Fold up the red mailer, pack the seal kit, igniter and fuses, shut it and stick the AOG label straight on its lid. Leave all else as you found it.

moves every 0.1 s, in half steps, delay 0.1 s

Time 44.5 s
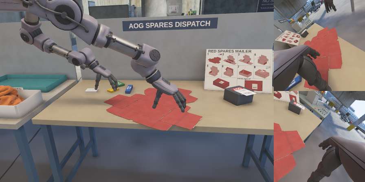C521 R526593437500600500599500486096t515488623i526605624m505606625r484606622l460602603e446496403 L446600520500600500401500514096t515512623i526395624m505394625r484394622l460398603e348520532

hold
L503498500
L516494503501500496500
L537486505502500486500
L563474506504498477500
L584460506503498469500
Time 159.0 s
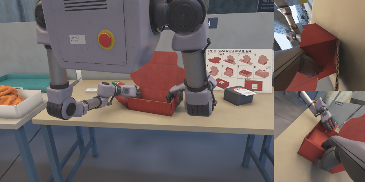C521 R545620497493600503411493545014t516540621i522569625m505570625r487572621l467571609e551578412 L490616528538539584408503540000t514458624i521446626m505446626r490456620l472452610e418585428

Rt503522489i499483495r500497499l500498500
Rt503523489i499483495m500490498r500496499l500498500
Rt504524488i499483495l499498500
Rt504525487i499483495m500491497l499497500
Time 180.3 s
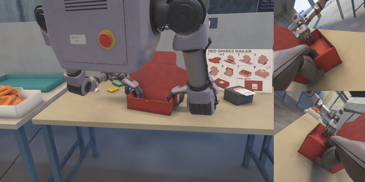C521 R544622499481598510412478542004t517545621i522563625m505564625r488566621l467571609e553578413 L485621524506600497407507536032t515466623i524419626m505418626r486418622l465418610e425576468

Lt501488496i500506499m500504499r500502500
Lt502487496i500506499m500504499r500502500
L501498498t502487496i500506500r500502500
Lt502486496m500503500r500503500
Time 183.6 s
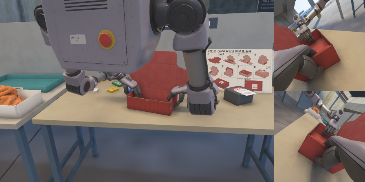C521 R544622499481598510412478542004t517545621i522563625m505564625r488566622l467570609e553578413 L483621525507600497407507536014t515456621i523427625m505426624r487425621l465422610e424575469

L497500500
hold
hold
Li499516496m500509498r500506499l500501500
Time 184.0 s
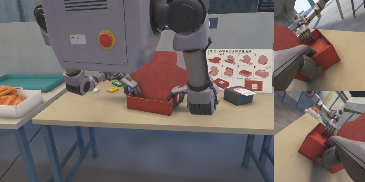C521 R544622499481598510412478542004t517545621i522563625m505564625r488566622l467570609e553578413 L483621525507600497407507536013t515455621i523428625m505426624r487426621l466422610e424575469

hold
hold
hold
hold
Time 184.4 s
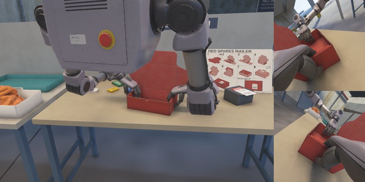C521 R544622499481598510412478542004t517545621i522563625m505564625r488566622l467570609e553578413 L483621525507600497407507536012t515455621i523429624m505427624r487427621l466423610e423575469

L494502500
hold
hold
hold
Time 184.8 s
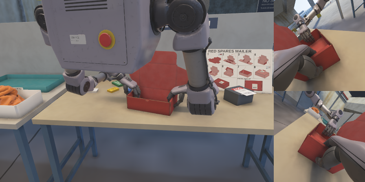C521 R544622499481598510412478542004t517545621i522563625m505564625r488566622l467570609e553578413 L483621525507600497407507536011t515455621i523429624m505427624r487427621l466423610e423575469

hold
Rt502514494r500497499l500499500
L494502500
hold
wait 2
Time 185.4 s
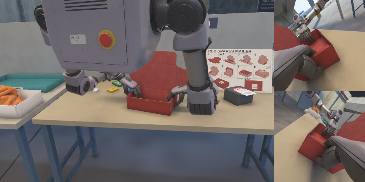C521 R544622499481598510412478542004t516545621i522563625m505564625r488566622l467570609e553578413 L483621525507600497407507536011t515454621i523429624m505427624r487427621l466423610e423575469

L494500500498498496500
L493498502496498492500
L490500502495500488500
L492498504495500488500t505475486i500515496m500509498r500506499l500501500
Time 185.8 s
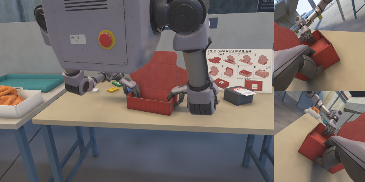C521 R544622499481598510412478542004t516545621i522563625m505564625r488566622l467570609e553578413 L483621525513599495408514536009t515453621i523429624m505428624r487427621l466423610e422575469

L490500502495498488500
L492498504495498488500
hold
Lt505476487i500515497r500506499l500503500
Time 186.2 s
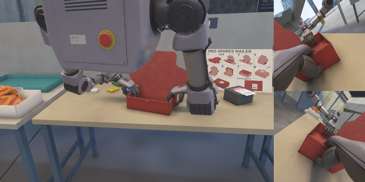C521 R544622499481598510412478542004t516545621i522564625m505565626r488566622l467570609e553578413 L482621525520598492409521535008t515452621i523430624m505429624r487428621l465422609e421574470

hold
hold
Lt505475486i500514496m500508498r500506499l500504500
Lt505475486i500514496r500506499l500505500
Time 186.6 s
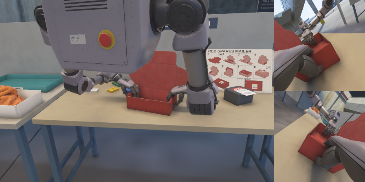C521 R544622499481598510412478541004t516545621i522564625m505565626r488566622l467570609e553578413 L482621526519598492409521536006t516452621i522432625m505431624r487430621l466423609e421574470

Li500514496r500506499
Lt505474486i500514496r500506498l500504501
Lt505474485i500513496r500506498l500504501
Li500513496r500506498l500504501
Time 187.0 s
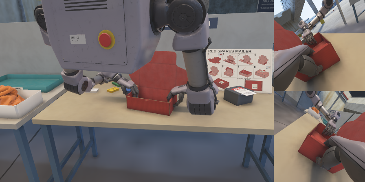C521 R544622499481598510412478541004t516545621i522564625m505565626r488566622l467570609e553578413 L482621526519598492409520536004t516452622i522433625m505432624r487431621l466424609e421574470

R502510494 L496496502t505474485i500513496m500508498r500503500l499504500
R505510494 L495496503i500513496l499503500
R506512492 L493496502i500513496r500504499l499503500
R506510492t503512494m500492497 L492496504t504473485i500514496m500509497r500505499l499504500
R508510491 Li500515496l499504500
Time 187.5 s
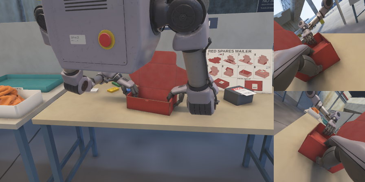C521 R544622499480598510412478541004t516546621i522564625m505565626r487567622l467571609e553578413 L482621526519598492409520536003t516451621i522433625m505432625r487431621l466424609e421574470

L490498505i500515495l499504500
Li500516495m500510496l499505501
Li500516495l499505501
Lt505474485i500516495r500506498l498505501
Li500515495l498504500
L492496504497496495500i500515495l498504500
Li500515495l498504500
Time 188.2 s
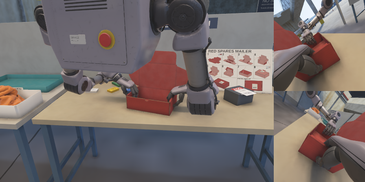C521 R544622499481598510411478541004t517547620i522565625m505566626r487568622l467571609e553578413 L481621526518598492409520536003t515450622i522432625m505432625r487430622l466424609e421574470

Rt502510495i499487496 Li500516495l498504501
L493498505t504476487i500514496r500505499l498504501
L495502506498496496500t504480490i500512497m500509497l498504501
R506510492 L495506506t503483492i500510498m500508497r500504499l498504500
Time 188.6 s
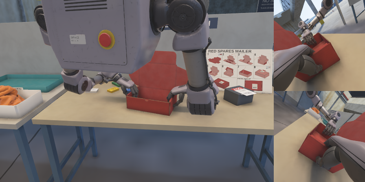C521 R544622499480598510411478541004t517547620i522565625m505566626r487567622l467571609e553578413 L481621526519598492409521537003t515450622i522432625m505432625r487430622l466424609e421574470

R505510494 L496510505498496493500t503485493i501509498m500507497l498503500
R504510495 L497510503496496489500t502486493i501509498l497503500
R502510494 L497512503495496488500t502487494i501508498l498503500
R501510496 L497516503495496488500t502487494i501507498m500506498l498504501
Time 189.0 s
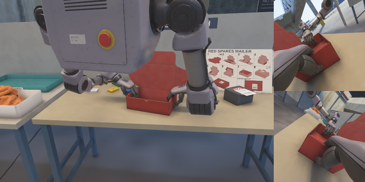C521 R544622499481598510411478541004t517546620i522564625m505565625r487567622l467571609e553577413 L482622526522597491410524537004t516451622i522432625m505432625r487431621l466424609e421574471

L496520502493494486500t502487494i501506498r500503499l498504501
Ri499489497m500492497 L496522502492494485500t502484492i499509498m500504499r500502500
L496526502i499508498l501503501
L496528502494494492500
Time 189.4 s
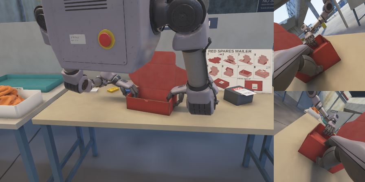C521 R544622499481598510412478541004t517546620i522564625m505565625r487567622l467570609e553578413 L482623526529595489412531537005t517453622i522432624m505433624r487432621l465421609e421573472

Lt501484493r500502499l501503501
Lr500503499l501503501
L496528499492494494500
hold
Lr500502500l501503501
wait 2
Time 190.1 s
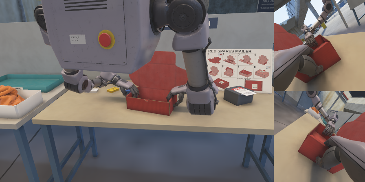C521 R544622499481598510412478541004t517545621i522564625m505565625r487566622l467570609e553578413 L482623526529595490412531537005t517453622i522432624m505433624r487432622l464416609e421573472

L496530499
L496534499
hold
L496534499
hold
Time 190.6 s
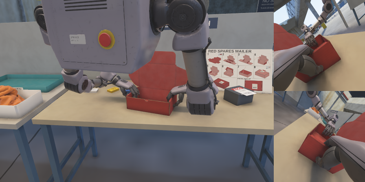C521 R544622499481598510412478541004t517545621i522564625m505565625r487566622l467570609e553578413 L482623526529595490412531537005t517452622i522431624m505433624r487432622l464416609e421573472

hold
R493500502497500495500 L501522496495494503500
R487494510494500492500 L508510494500494513500
R487494510 L515500492500494516500
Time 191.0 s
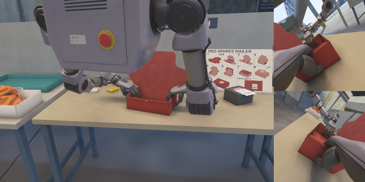C521 R543622499483598509411481541004t517544621i522562625m505563625r488565621l467570609e553578413 L482623526525596492411526537005t517452622i522433624m505433624r487432622l464417609e421574471

Rt502511496i500495499m500497499 L519492490501494514500t501488495i500505499m500503499l500501500
Rt501506498i500501500m500501500r500501500 L518492491501496508500t500495498i500501500m500501500r500501500l500498500
R493498502t500503499i500503501m500503501r500502501l500501500 Lt501498499i500498500m500499500r500499500l499497499
Ri500504501m500503501r500503501 L508498496498500499500i500496500m500497500r500497500l499497500
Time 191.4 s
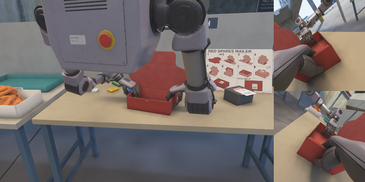C521 R543621500485599507411483542007t516539623i522560625m505561624r488564621l467569609e552578415 L483621525516599495408517535008t515458624i522435624m505434624r487433622l465419610e422575470

Rt501504498i500503500m500503500l500502500 Lt502496498m500497500
Rt501504498i500503500m500502500r500502500 Li500497500m500497500r500497500l500498500
Rt501503498i500504500m500504500r500504500l499504500 Lt501496497i500496500m500496500r500496500l499497500
Rt501495499i501507500m500507500r499507500l499506500 Lt500504498i501492501m500493501r499494500l499495500
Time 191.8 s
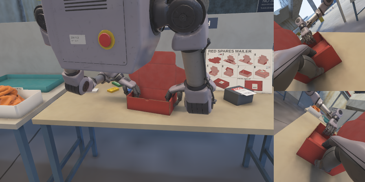C521 R542621500484598507411483542014t516536623i522565625m505565625r487567622l467572609e551577415 L484621525516599494408517535015t516461624i523430624m505430624r487429622l464415609e422575469

Rt500487500i501509500m500510500r499509500l498509500 Lt500515499i501488502m500490501r499491500l499495499
Rt500480501i501511500m500511500r499511500l498510500 L504502498t500525499i501486501m500488501r499490500l499495498
Lt499522500m500492500l499495498
Rt499491501m500503500r500503500l499503500 Lt499511501r500497500l499494498
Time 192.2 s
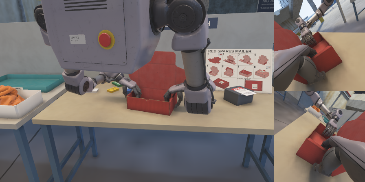C521 R542621500484598507411482542044t516518623i523576625m505577625r486579622l464583609e551577415 L484621525516598494408517535050t516482623i524416625m505418625r486418622l463411609e423575469

Rt499498501r500499500l500499500 Li500499500m500501500r500501500l499496499
Li500501500r500502500
Rl501497500 Li500502500m500503500r500503500l500501500
Li500503500m500503500r500503500l500502501
Rl501497500 Li500503500m500503500
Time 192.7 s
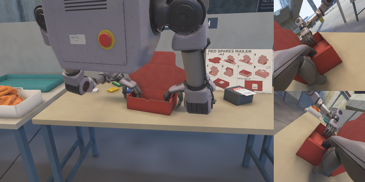C521 R542621500484598507411482542047t515516624i523578625m505578625r486578622l465581609e551577415 L484621525516598494408517535052t515485624i524416625m505420625r486420622l462408608e423575469

Li500503500m500503500l501502501
L500500500i500503500r500501500l501503501
Li500503500m500501500
Li500503500l500502501
Li500503500l500502500
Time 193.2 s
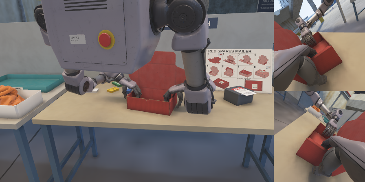C521 R542621500484598507411482542047t515516624i523578625m505578625r486578622l465579609e551577415 L484621525516598494408517535048t515485624i523420625m505422625r486422622l463411609e423575469

R500494500t500498500i500502500m500502500r500502500l500501500 L500494500t500503500i500499500m500497500r500497500l500499500
R500456500498500496500t500494500i501505500m500506500r500505500l499505500 L501454498502500504500t500506500i501494500m500493500r499493500l499496499
R499412502498500493500t500498500i500502500m500502500r500502500l500501500 L501412498502500507500t500502500i500498500m500498500r500498500l499497499
R500388503501502498500t500496500i500503500m500503500r500503500l499503500 L500388503500500500500t500503500i500497500m500497500r500497500l499497499
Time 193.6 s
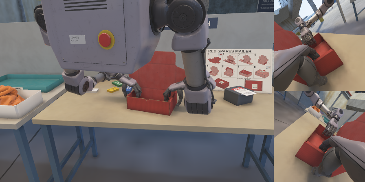C521 R542615500486599507411484542053t515513625i524581625m505581625r486581622l465582609e551577415 L484615525515599495408515536055t515488624i524418625m505418625r486418622l463411609e423575469

R505390497503502505500t500495500i501505500m500505500r500505500l499505500 L493392502497498495500t500505500i500495500m500495500r500495500l499496498
R524414468504510511500t500491500i501509500m500509500r499509500l498508500 L460414498495490490500t500509500i501491500m500491500r499491500l498493497
R546442439505516512500t500489500i501511500m500511500r499511500l498508499 L426442495495482488500t500511500i501489500m500489500r499489500l498492497
R558470423504518511500t500490500i501510500m500510500r499510500l499506498 L404468489495482488500t500510500i501491500m500491500r499491500l498491496
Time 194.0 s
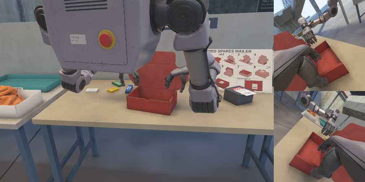C521 R545594497483598510413480546067t515506625i524588625m505588625r486588622l463589609e556576414 L480595525519598494407520531068t515494624i524411625m505412625r485411622l462408608e417573472

R554488428502514510500l499505498 L410486489496486492500l499495498
R540496453502508507500 L437496497498492496500
R526498472 L463498500500496497500l500501501
R511500491500502500500 L486500501l500502501
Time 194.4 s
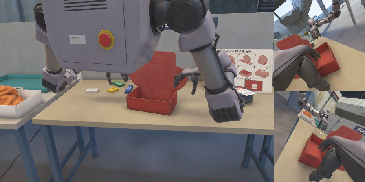C521 R555591484478597514419474552083t515498625i525596625m505596625r485596622l462593608e568575397 L464592523525597494406525523083t515503624i525404625m505405625r485404622l461401605e397570468

R503502497
Ll500502501
hold
Ll500502501
hold
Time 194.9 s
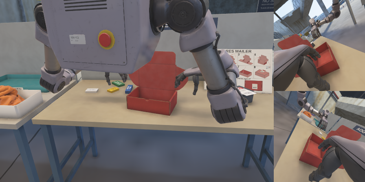C521 R555591483479597514419474553083t515498625i525596625m505596625r485596622l462593607e569575394 L463592523525597494406526522083t515503624i525404625m505404625r485404622l462405607e395570467

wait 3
R533490468500502500500 L473506519497486503500t500502500i500498500m500498500r500498500l500499499
R566478435500504500500 L445512537495472506500
R581474420498506499500 L433516542495466506500m500498500
R581476420498506499500 L433516545496464507500
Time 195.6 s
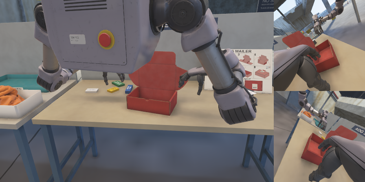C521 R562589477479597515420474554083t515498625i525596625m505596625r485596622l462593607e576571387 L457593527523597495404524513086t515504624i525403625m505403625r485403622l462406607e391567467

R579476423498506499500 L431516547496464507500
R573478426498506499500 L431514547496466507500
R547486454 L434516544495466509500
L433514545495466509500
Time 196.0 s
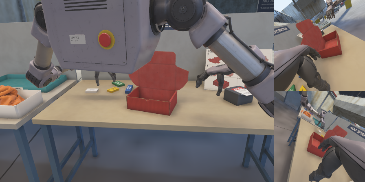C521 R580584459481597515423476558083t515498625i525596625m505596625r485596622l462593607e595551364 L441596538519598497403519484087t515505624i525402625m505402625r485402622l462407608e379560466

L429514550498464509500
L430514548498466509500
R501500498 L434516544496466507500
L433516545496466507500
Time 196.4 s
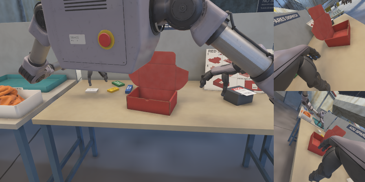C521 R580583459481597515423476558083t515498625i525596625m505596625r485596622l462593607e595551364 L428599547515599498408513463087t515505624i525402625m505402625r485402622l462407608e374556467

L431514547496466507500
L431514547497466510500
L433514548497464510500
L434514546496466507500
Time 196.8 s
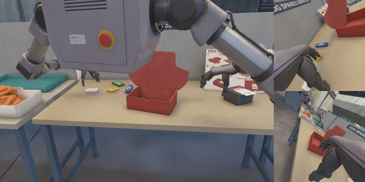C521 R580583459481597515423476558083t515498625i525596625m505596625r485596622l462593607e595551364 L414602556510599498420507441087t515505624i525402625m505402625r485402622l462407608e372553468

L437514543496468507500
L446512536498472506500
L462508526498480506500
L480504514499490504500
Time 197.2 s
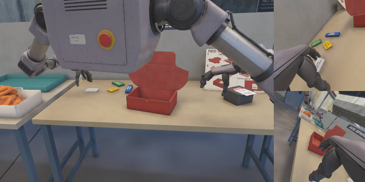C521 R581583459481597515423476558083t515498625i525596625m505596625r485596622l462593607e595551364 L401605565506600496435501424087t515505624i525402625m505402625r485402622l462407608e372550472

hold
hold
L500500500
hold
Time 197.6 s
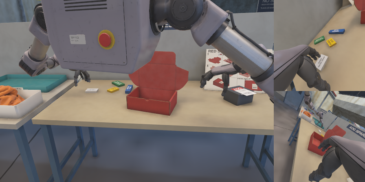C521 R581583459481597515423476558083t515498625i525596625m505596625r485596622l462593607e595551364 L398606567504600496439499421087t515505624i525402625m505402625r485402622l462407608e373550473

B501500499
B508503491
B522508476
B537512459
B548515446
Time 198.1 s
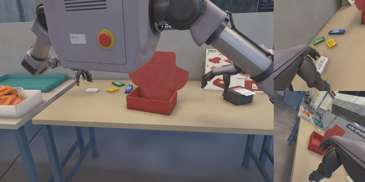C521 R583584459481597515425476562083t515498625i525596625m505596625r485596622l462593607e593551365 L405606575504600496435499424087t515505624i525402625m505402625r485402622l462407608e378550487

B555517439
B554517440
B548515447
B538512457
